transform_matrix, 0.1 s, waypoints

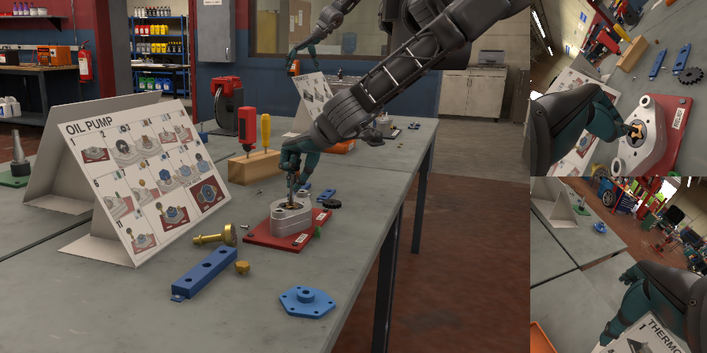R 355 -418 309, 0 0 -100, 100 0 0, 96, tips 15 -12 123, 21 106 124, 4 106 125, -13 107 122. L 374 476 107, 27 3 -96, -58 80 -14, 0, tips 18 -36 124, 16 -55 126, 7 -45 63, -10 -43 55. Base. Camera 363 1449 417, 7 -95 -29, -100 -8 1
right matrix: -0.001 1.000 0.000 0.355 1.000 0.001 0.001 -0.418 0.001 0.000 -1.000 0.309; gripper: 0.096; thumb: 0.015 -0.012 0.123; index: 0.021 0.106 0.124; middle: 0.004 0.106 0.125; ring: -0.013 0.107 0.122
left matrix: -0.765 -0.584 0.270 0.374 -0.600 0.800 0.031 0.476 -0.234 -0.138 -0.963 0.107; gripper: 0.000; thumb: 0.018 -0.036 0.124; index: 0.016 -0.055 0.126; middle: 0.007 -0.045 0.063; ring: -0.010 -0.043 0.055
base: 0.000 0.000 0.000

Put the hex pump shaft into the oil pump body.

right matrix: -0.001 1.000 0.000 0.355 1.000 0.001 0.000 -0.418 0.000 0.000 -1.000 0.309
left matrix: -0.734 -0.624 0.268 0.375 -0.637 0.769 0.043 0.476 -0.234 -0.139 -0.962 0.107; gripper: 0.001; thumb: 0.020 -0.052 0.118; index: 0.019 -0.038 0.119; ring: -0.010 -0.043 0.056
base: 0.000 0.001 0.000
